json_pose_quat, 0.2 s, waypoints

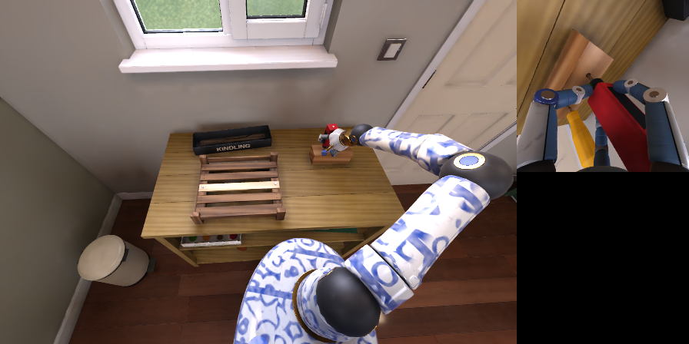R 699 -47 135, 58 22 -78, 74 26 62, 39, tips 0 -25 143, 26 11 145, -27 11 145. Base. Camera 11 163 810, 57 10 -82, 17 -99 0
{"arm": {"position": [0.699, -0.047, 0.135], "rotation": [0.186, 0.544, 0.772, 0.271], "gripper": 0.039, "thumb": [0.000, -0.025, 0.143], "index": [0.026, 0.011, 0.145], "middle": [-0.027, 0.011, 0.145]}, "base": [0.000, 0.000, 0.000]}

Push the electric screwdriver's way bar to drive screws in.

{"arm": {"position": [0.699, -0.047, 0.134], "rotation": [0.186, 0.544, 0.772, 0.270], "gripper": 0.041, "thumb": [0.000, -0.026, 0.143], "index": [0.027, 0.011, 0.145]}}
